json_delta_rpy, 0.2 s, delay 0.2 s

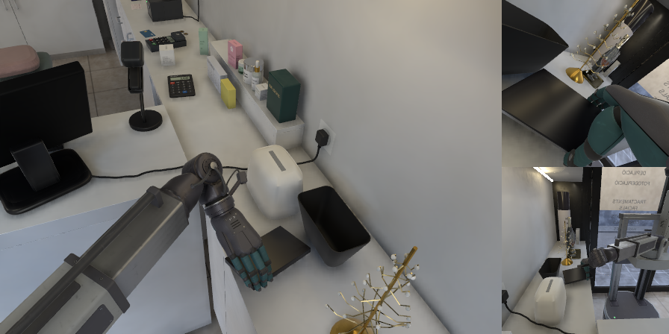R 290 -560 52, -20 -6 -98, -94 -27 21, 93, tips 15 -6 123, 21 108 117, 4 108 120, -12 109 117, -28 102 98. Camera -75 -385 727, 66 -30 -69, -39 -92 3

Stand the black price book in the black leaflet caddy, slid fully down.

{"arm": {"position": {"x": -2.1, "y": 2.3, "z": 12.0}, "rotation": {"roll": -0.7, "pitch": 4.8, "yaw": 5.2}, "grip": 0.90}}
